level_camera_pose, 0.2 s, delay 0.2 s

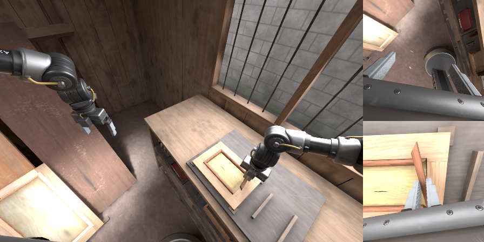R 328 675 287, 0 100 0, 73 0 -68, 13. L -356 458 394, 0 100 0, 100 0 -8, 110. Base. Camera 758, 0 70 71, 100 0 0
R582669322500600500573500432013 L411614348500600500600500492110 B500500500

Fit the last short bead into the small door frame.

R576672316500600500559500419000
